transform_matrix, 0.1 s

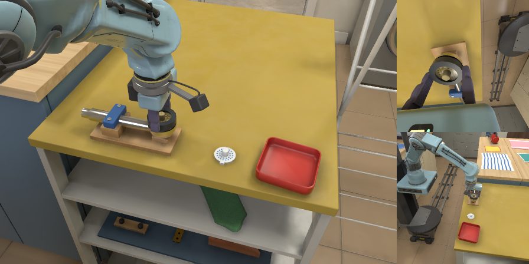R 577 -253 72, 0 0 -100, -100 -3 0, 57. Base. Camera 103 -461 515, 72 19 -67, 27 -96 2
matrix: 0.026 -1.000 0.000 0.577 -1.000 -0.026 0.002 -0.253 -0.002 0.000 -1.000 0.072; gripper: 0.057
base: 0.000 0.000 0.000

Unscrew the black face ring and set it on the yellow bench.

matrix: 0.423 -0.906 -0.008 0.579 -0.906 -0.423 0.007 -0.265 -0.010 0.004 -1.000 0.074; gripper: 0.047
